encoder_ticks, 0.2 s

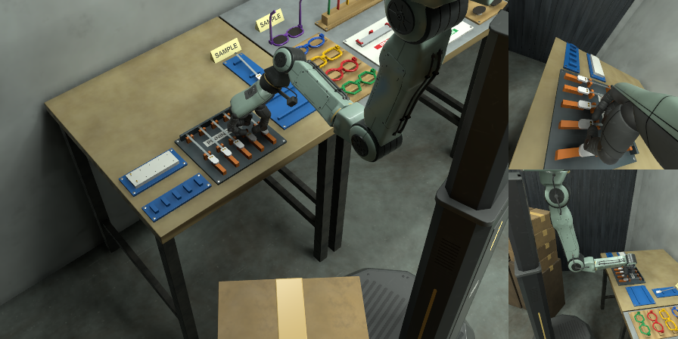R joints 19 5 92 33 -81 -65, 546 -31 21, 0 0 -100, 69 72 0, 3, tips 22 40 129, 24 72 131, 8 53 88, -13 49 79. Torso joints 741. Base. Camera -288 944 1324, 43 -50 -75, -80 -60 -5
2259,2105,3098,2426,1127,1307,3,22,40,129,24,72,131,8,53,88,-13,49,79,741,0,0,2048

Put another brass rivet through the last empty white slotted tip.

2252,2105,3114,2422,1118,1322,3,22,40,129,24,72,131,8,53,89,-13,49,79,741,0,0,2048
